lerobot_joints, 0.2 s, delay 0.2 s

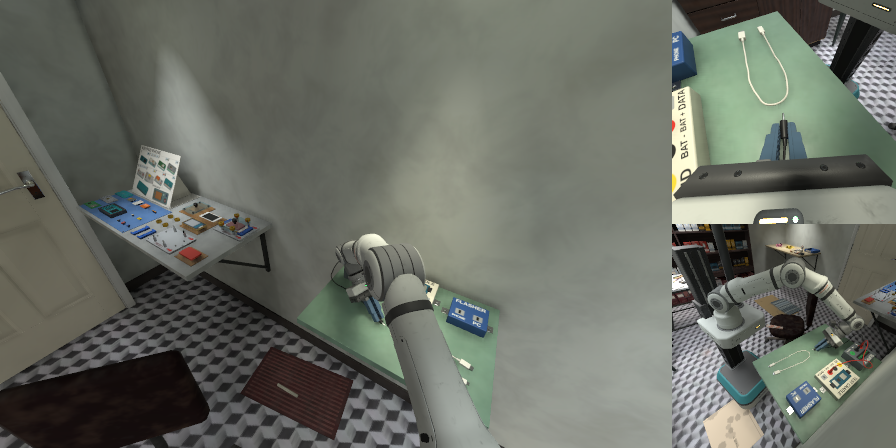R joints -28 61 66 -17 94 -20, 567 209 16, -43 -57 -70, -80 60 0, 10. Torso joints 492. Base. Camera 8 190 696, 82 23 -53, 28 -96 1
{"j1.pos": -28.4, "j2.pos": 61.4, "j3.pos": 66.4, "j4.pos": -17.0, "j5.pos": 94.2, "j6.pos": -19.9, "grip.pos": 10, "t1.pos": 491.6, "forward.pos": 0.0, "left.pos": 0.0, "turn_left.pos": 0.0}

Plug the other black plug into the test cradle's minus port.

{"j1.pos": -28.5, "j2.pos": 57.3, "j3.pos": 69.4, "j4.pos": -18.7, "j5.pos": 92.0, "j6.pos": -14.5, "grip.pos": 0, "t1.pos": 491.5, "forward.pos": -0.2, "left.pos": 0.0, "turn_left.pos": 0.0}
